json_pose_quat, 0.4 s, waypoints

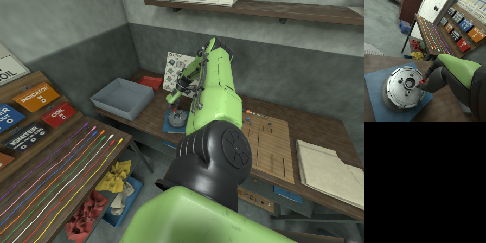R 354 -554 116, 0 0 -100, 59 81 0, 4, tips 15 33 125, 15 60 126, 7 44 67, -10 41 59. Base. Head -66 52. Camera 81 -69 693, 25 -56 -79, -91 -41 0
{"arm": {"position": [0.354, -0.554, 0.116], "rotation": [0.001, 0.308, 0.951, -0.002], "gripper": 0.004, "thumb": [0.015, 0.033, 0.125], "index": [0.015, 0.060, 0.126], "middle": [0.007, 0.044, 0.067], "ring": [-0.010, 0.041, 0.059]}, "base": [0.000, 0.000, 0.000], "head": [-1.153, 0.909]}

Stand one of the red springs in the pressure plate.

{"arm": {"position": [0.353, -0.554, 0.110], "rotation": [0.000, 0.307, 0.952, -0.001], "gripper": 0.000, "thumb": [0.015, 0.042, 0.123], "index": [0.017, 0.052, 0.124], "middle": [0.006, 0.044, 0.066]}}
